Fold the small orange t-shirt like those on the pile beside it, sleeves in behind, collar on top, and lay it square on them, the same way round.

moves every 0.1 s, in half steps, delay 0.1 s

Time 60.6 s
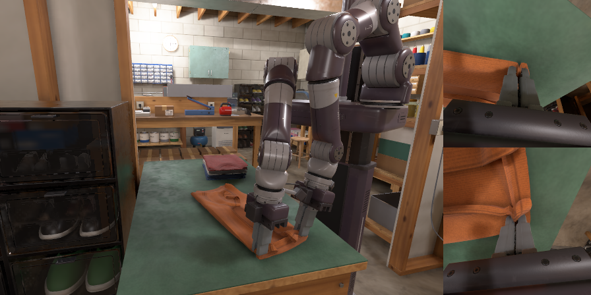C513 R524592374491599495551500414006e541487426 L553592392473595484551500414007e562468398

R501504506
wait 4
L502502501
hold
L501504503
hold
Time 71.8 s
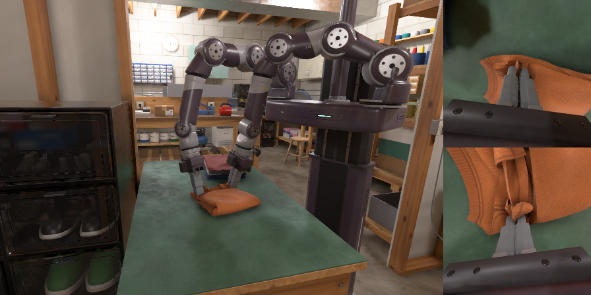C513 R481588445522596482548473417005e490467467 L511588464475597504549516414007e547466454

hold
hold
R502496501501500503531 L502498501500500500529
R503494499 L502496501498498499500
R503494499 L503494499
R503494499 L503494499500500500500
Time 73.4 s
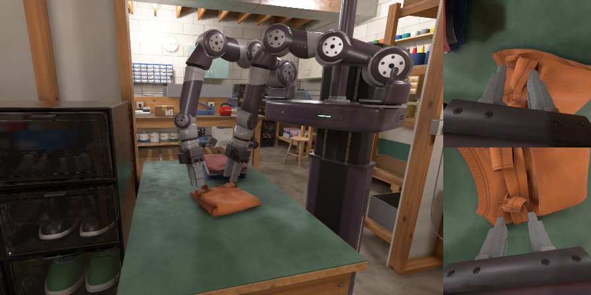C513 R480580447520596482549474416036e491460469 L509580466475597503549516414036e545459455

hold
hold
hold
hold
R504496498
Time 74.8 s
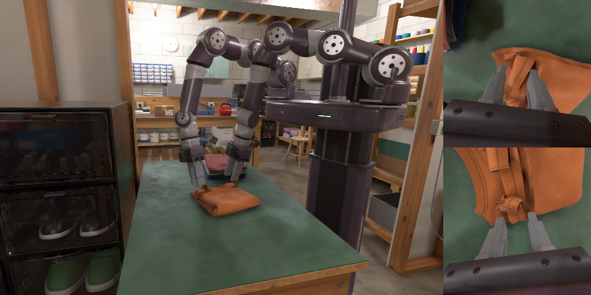C513 R481579446520596482549475416036e492459468 L510579465476597503550515414036e546458455

R519492470506500506500 L524492470497500498500
R523492467506500506500 L526494467497500498500
R525492464506500506500 L528496463495500497500
R526494462507500507500 L530496460496500495500
R528494461507500507500 L531498458496500495500
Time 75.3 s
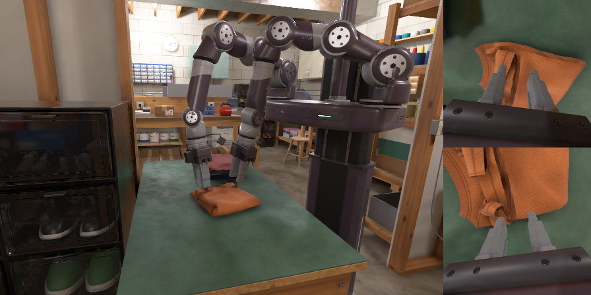C513 R486578439516598487550480415036e498456460 L514578458478598501550512414036e546455451

R529496459507500507500e516498479 L530498457495498497500e508496477
R529498459507500507500e531504458 L530500457495498497500e512498474
R529502459507500507500 L530502460495500497500e508500477
R529504459507500507500 L529504462495500497500e501502477
R525508461506500506500 L528508463495500497500
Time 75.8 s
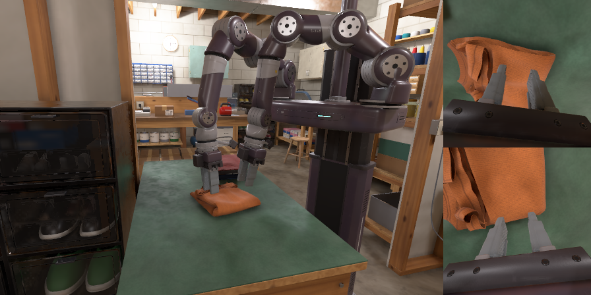C513 R493578427509599495551491414036e507456449 L521577446482598496551506414036e548453444

R523508465506500506500 L525510464495500497500
R523508467504500505500 L523510467
R521510471505500503500 L521510471497498498500
R518508476505500503500 L517510477
R514506483502500504500 L515508484497500498500
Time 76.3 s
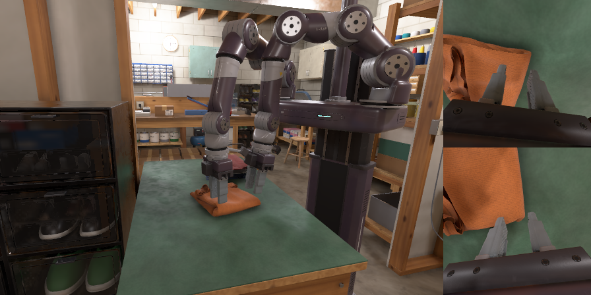C513 R499580418504600500551497414036e514460441 L527580437484599493551502414036e549455439

R508504491 L508502491
hold
hold
hold
L503500499
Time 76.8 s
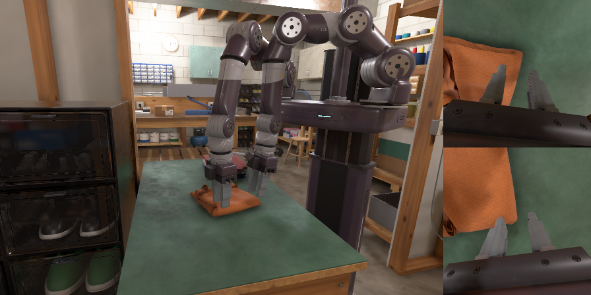C513 R501582415502600502551500414036e516461439 L529581434486599491551500414036e548456437

hold
R500498500
R499498502
hold
L502498501
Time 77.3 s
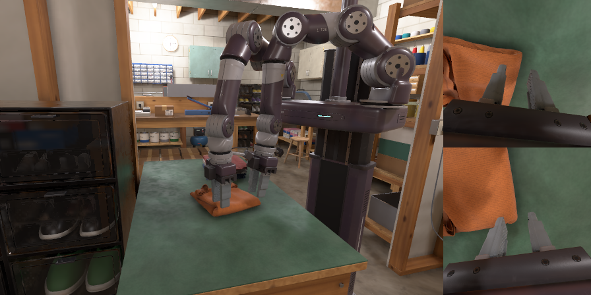C513 R501582415503600501551500414036e516461439 L529582434486599491551500414036e548456437

hold
hold
R501504506 L500504504
R498510511 L496508507499500502500
R497514512501500498500 L495514508
R497518512 L496518510
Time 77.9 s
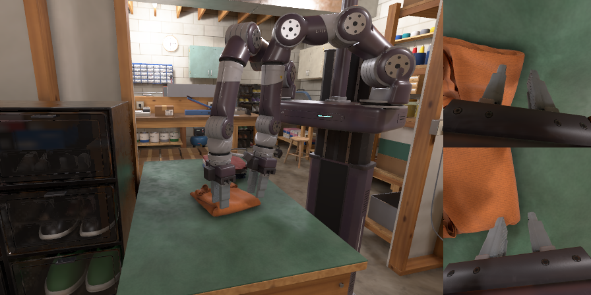C513 R500583416503600501551500414036e515462440 L528583435485598491551500414036e548457438

R498520511 L497518505
R498520506 L501518503
R501518503 L501518503
R502518501 L502518501
R502514501 L500514500
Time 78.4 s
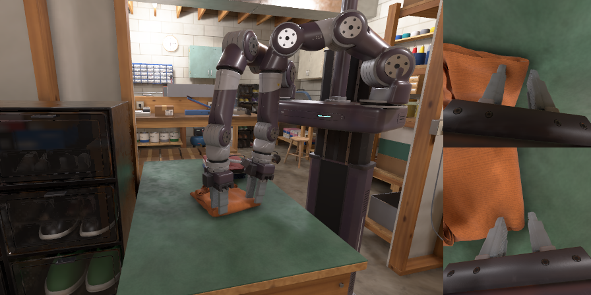C513 R499589418503600502551500414036e514467440 L527588436485598491551500414036e547463439

R502510501 L502512501
R502506501
hold
hold
L503500499
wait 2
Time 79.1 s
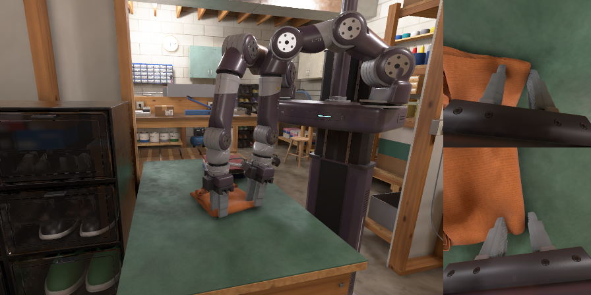C513 R499591418503600502551500414036e513470439 L527591436485598491551500414036e547465439

hold
R501502498 L503502499
hold
R502502501 L500502500
hold
L503502499
R503502499 L503502499
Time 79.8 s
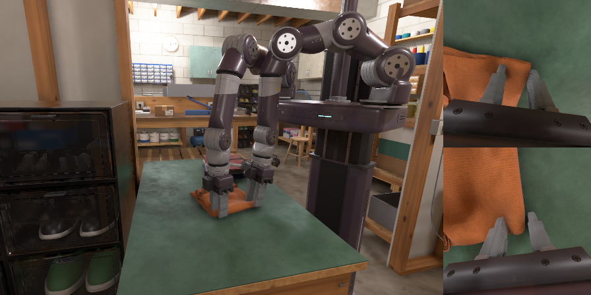C513 R499591418503600502551500414036e513470439 L527591436485598491551500414036e546466439

R503504499
hold
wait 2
R502502501500500500464 L503504499500500500490
L503502499500500500490
L503502499500500500490
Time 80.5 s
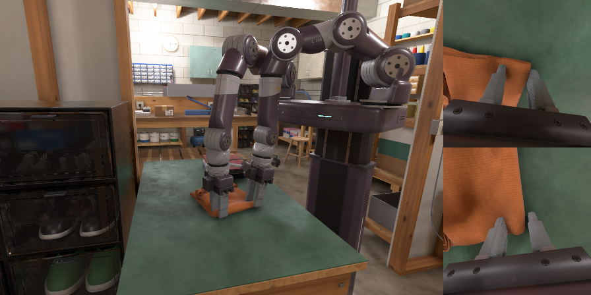C513 R499592418503600503551501414036e513470439 L527591436485598491551500414028e547466439

L503504499500500500490
L503502499498500499490
R503504499 L504502498498500499491
R503502499 L504504498500500500491
L501504498500500500495
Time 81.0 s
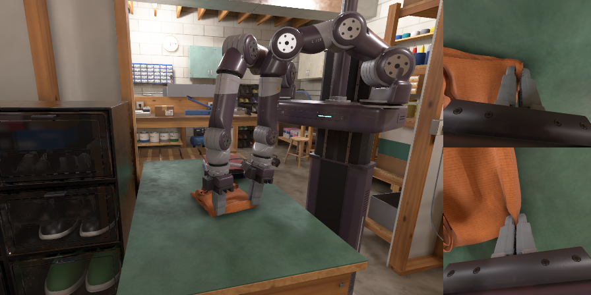C513 R499591418503600502551500414007e513470439 L527591436485598491551500414011e546466439

L503502499500500500495
hold
hold
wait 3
R500502500
hold
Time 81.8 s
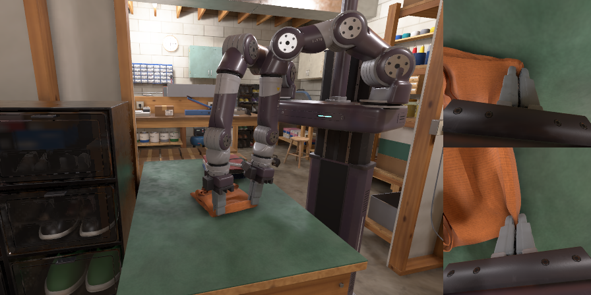C513 R499591418503600502551500414007e514470439 L527591436484598492551501414007e547466439

hold
hold
R503496499 L503496499
R503490499 L503490499
R502482501499500502500 L503484499497498501500
R502476501 L503476499
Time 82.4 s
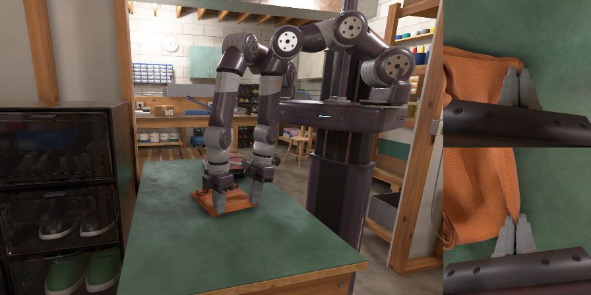C513 R499590418503600502551500414007e514469439 L527590436485598491551500414007e547465439

R502470501499500502500 L502470501
R502468501 L502468501
R500464500499500502500 L503464499
R502460501 L503460499499500502500
R502452501499500502500 L504454500
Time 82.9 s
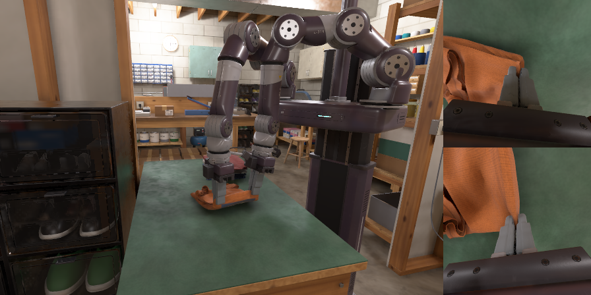C513 R499581418502600501551500414007e515461441 L527581436484598490552500414007e548457439

R502446501498500503500 L502448501498500503500
R502442501 L502444501498500503500
R502438501499500502500 L502438501496500502500
R502432501499500502500 L503432499496500502500
R502430501498500503500 L504432500498498503500
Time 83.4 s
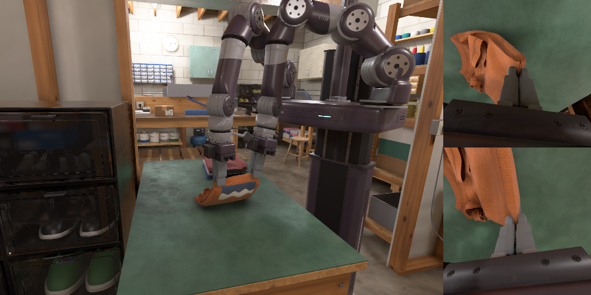C513 R499566418499600499551499414007e517448444 L527566436481598488551500414007e551443440

R502428501 L502430501497498505500
R502428501501500503500 L502430501
R502432501501500503500 L502434501498500503500
R500436500498500503500 L502438501498500503500
R500440500498500503500 L502440501496500502500
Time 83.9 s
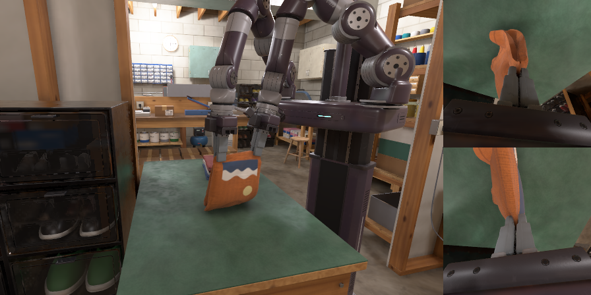C513 R499547419497600498551500414007e523433451 L527547436477596487552500414007e560427440

R502442501 L502444501496500502500
R502446501501500503500 L502448501
R502448501498500503500 L502448501499500502500
R502452501 L501452503
R502454501499500502500 L503456502499500502500
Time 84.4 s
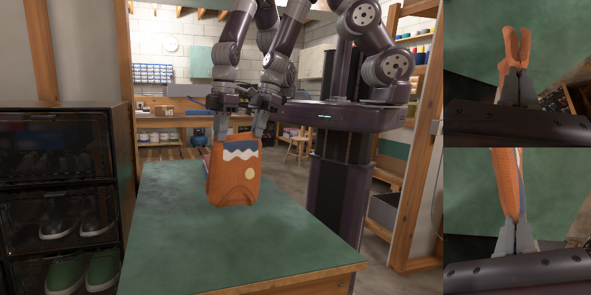C513 R499533419494600496551499414007e528423458 L527532436475596485552500414006e571416439

R501460503501500503500 L503462502
R501464503 L502466501499500502500
R500470500499500502500 L502472501499500502500
R500476500 L502476501
R502486501 L502486501
